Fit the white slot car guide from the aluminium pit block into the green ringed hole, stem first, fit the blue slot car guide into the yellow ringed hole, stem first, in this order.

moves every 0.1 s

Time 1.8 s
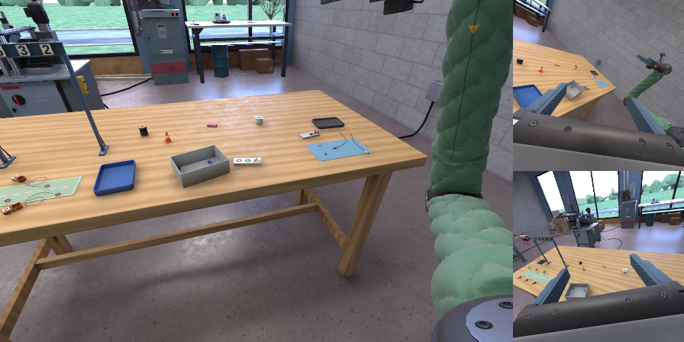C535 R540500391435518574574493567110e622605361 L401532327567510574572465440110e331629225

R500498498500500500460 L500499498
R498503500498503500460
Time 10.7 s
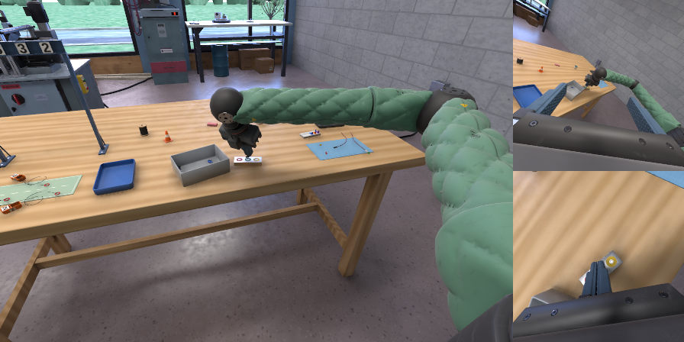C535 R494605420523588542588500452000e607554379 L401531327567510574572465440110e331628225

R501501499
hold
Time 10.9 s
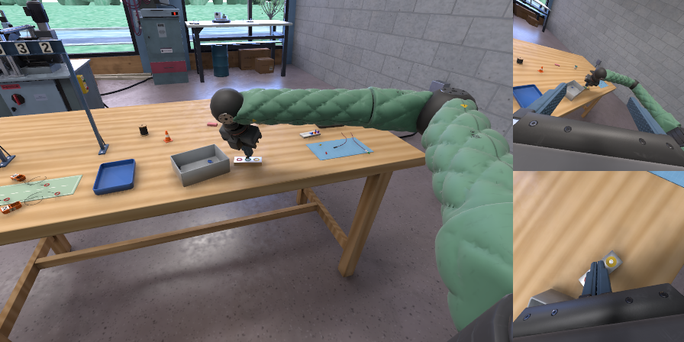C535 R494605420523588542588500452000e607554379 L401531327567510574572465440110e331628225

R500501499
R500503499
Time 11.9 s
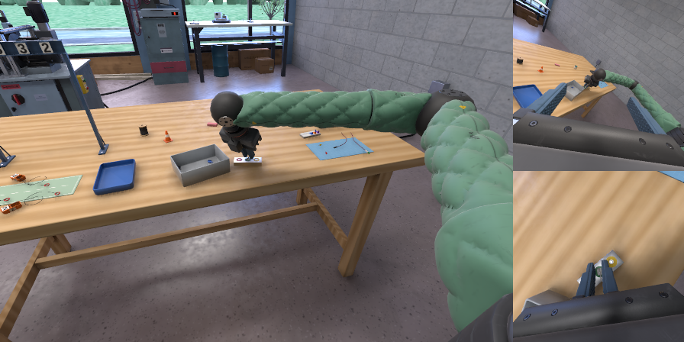C535 R494607420523588542588500452024e607555379 L401531327567510574572465440110e331629225

hold
hold
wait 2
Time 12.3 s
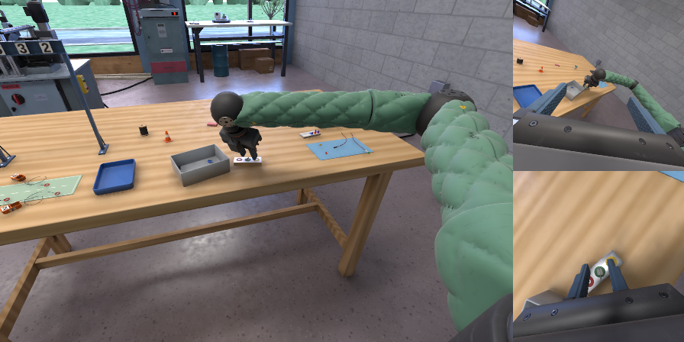C535 R494607420523588542588500452032e607555379 L401531327567510574572465440110e331628225

R498487499499494501500
R496477499498487501500
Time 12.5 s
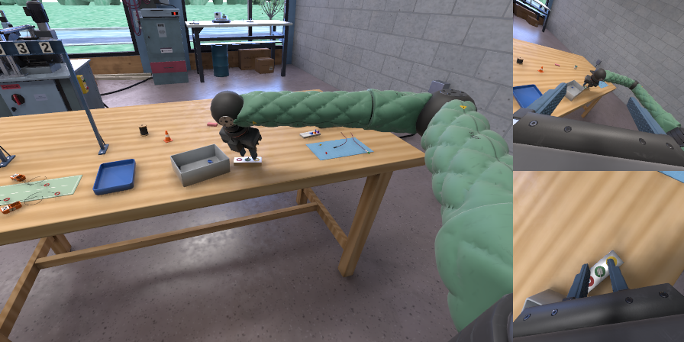C535 R494606420521588542589500455032e608555379 L401531327567510574572465440110e331628225

R494478499497480501500
R491485499496475500500e507495497
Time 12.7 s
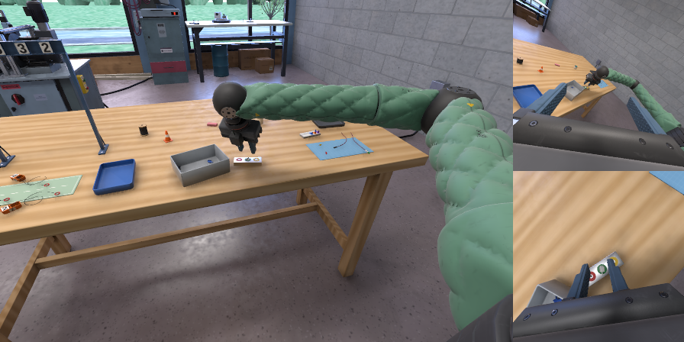C535 R493601420515589543595500468032e610553378 L401531327567510574572465440110e331628225

R490491498495471499500e507497497
R488494498494469499500e504498498
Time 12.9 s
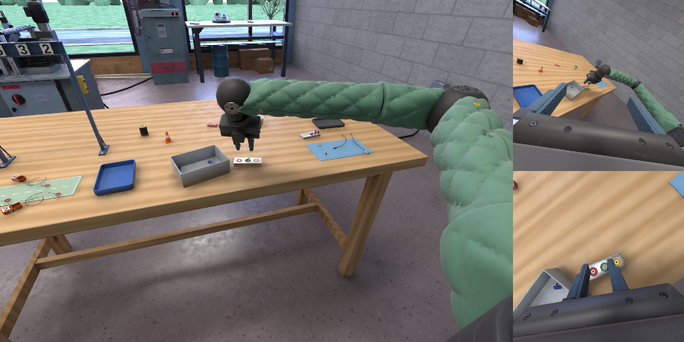C535 R491600420509590542599498483032e611552377 L401532327567510574572465440110e331629224

R488495497494469500500e503499498
R487494497495469500500
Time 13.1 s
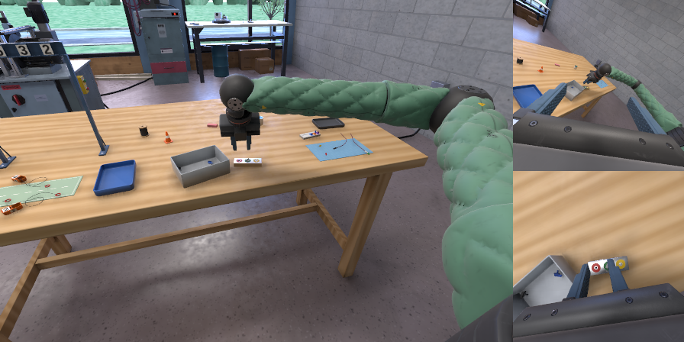C535 R487599419498593538599497512032e613552376 L401532327567510574572465440110e331629224

R488494497495469500500
R488494496495469499500
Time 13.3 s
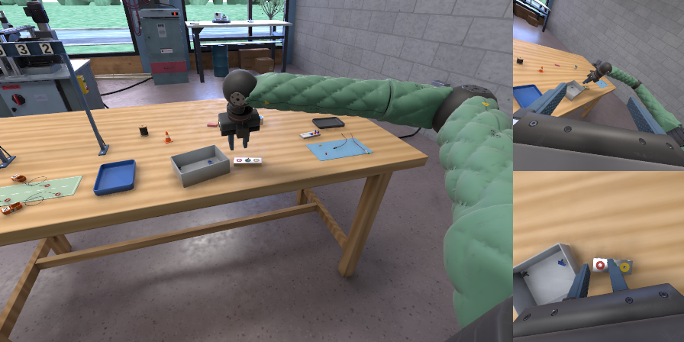C535 R485598419490594533594498535032e614552376 L401532327567510574572465440110e331629224

R488494496495469499500
R487496495495468498500
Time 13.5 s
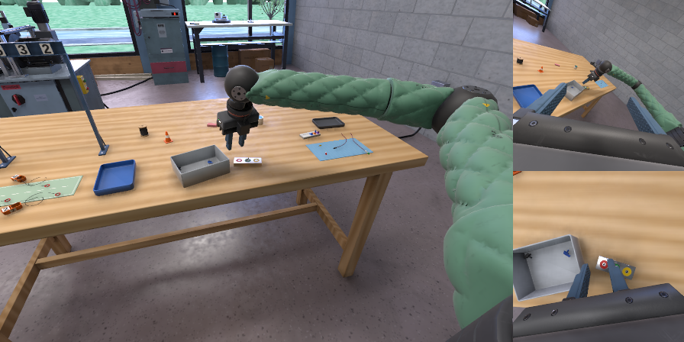C535 R482597418484595526583499555032e614552376 L401532327567510574572465440110e331629224

R488497496496469497500
R489497496498468496500e485499507
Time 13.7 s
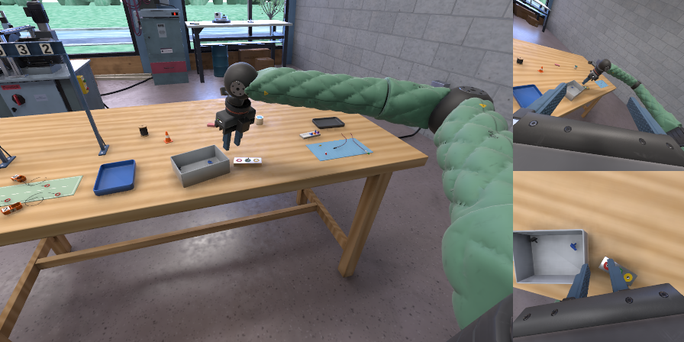C535 R479597417481596519568499573032e612553377 L401532327567510574572465440110e331629224

R490497496498468495500e485496507
R490497495498469495500e482498508
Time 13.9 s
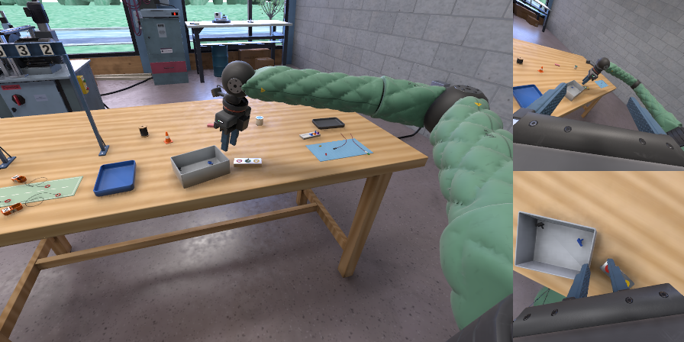C535 R477597417481597513549498587032e610552377 L401532327567510574572465440110e331629224

R490498496498469495500
R491497497498469495500
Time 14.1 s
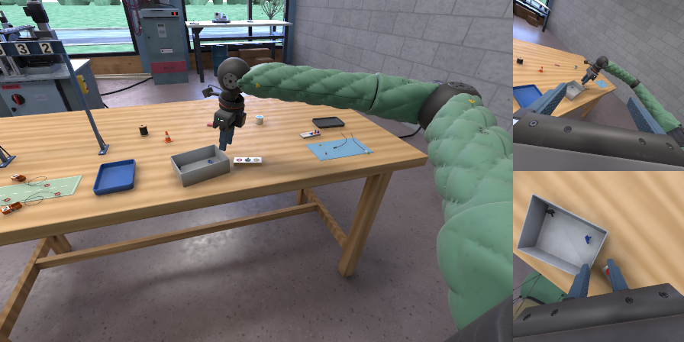C535 R476596416482598509534498594032e607551379 L401531327567510574572465440110e331629224

R491498497498469495500
R491499496499469495500
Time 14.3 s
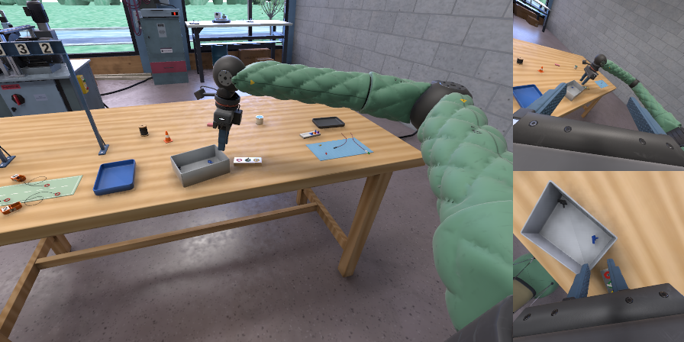C535 R473596416485599502505499600032e603551380 L401531327567510574572465440110e331629224

R491500496501468495500
R492500498502468495500
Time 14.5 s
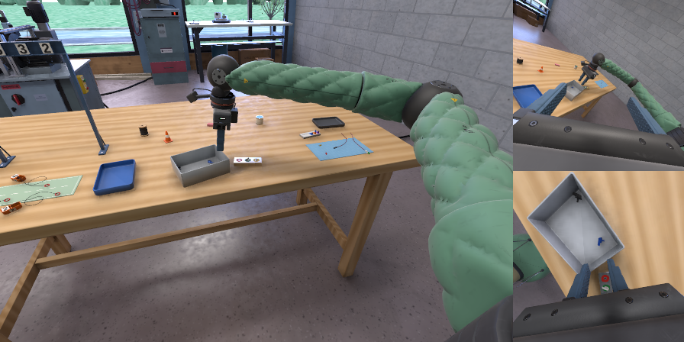C535 R472596415488599499487499599032e599552382 L401531327567510574572465440110e331629224

R493500499503469495500e479496507
R492500498504469495500
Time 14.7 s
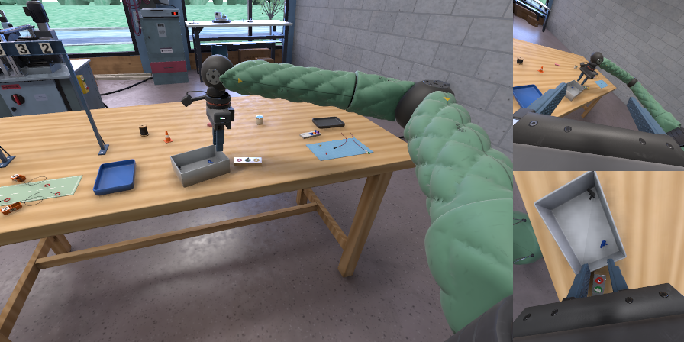C535 R470597415492600499460498591032e596551383 L402532327567510574572465440110e331629224

R492499499504469496500
R492500499504469496500
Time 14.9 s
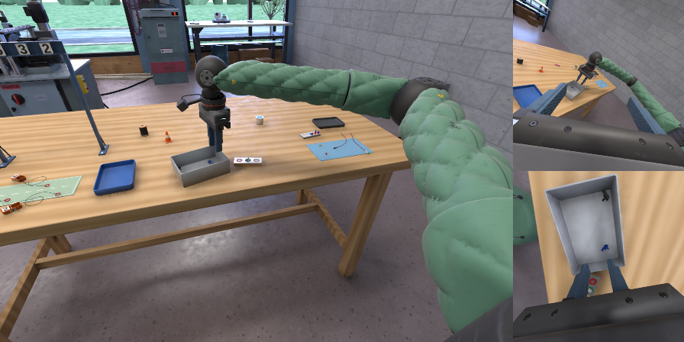C535 R468597415496600500440497580032e593550384 L402532327567510574572465440110e331629224

R493500500504468496500
R492500499504469496500
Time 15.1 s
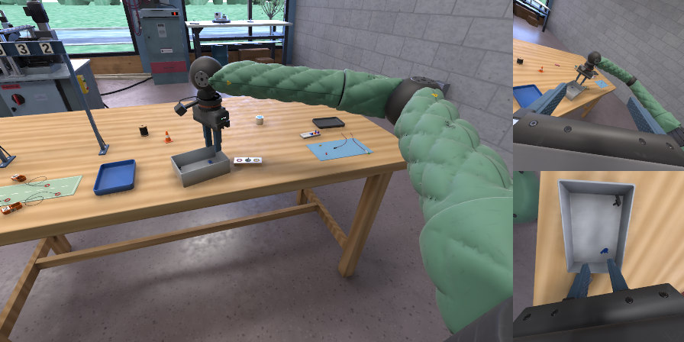C535 R466597415499600502423497563032e590550385 L402532327567510574572465440110e331629224

R493500499504472497500
R494500499504476497500
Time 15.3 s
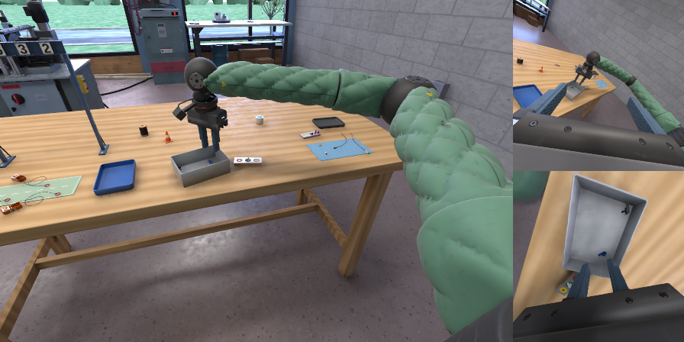C535 R464598415500600505411498545032e588550385 L402532327567510574572465440110e331629224

R496500499503481497500
R496499499502486498500e491497502
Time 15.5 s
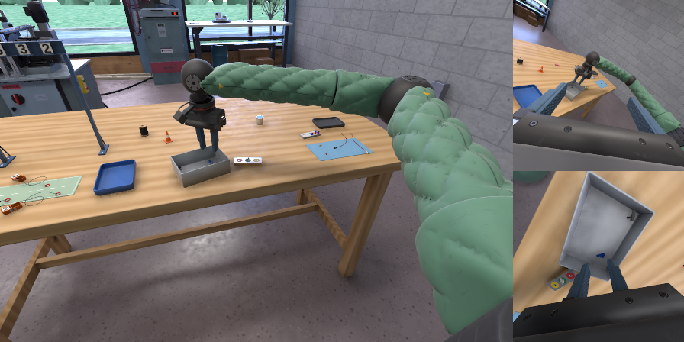C535 R463598415502600507405499531032e586549386 L402532327567510574572465440110e331629224

R498499500501491499500
R499498500501495500500
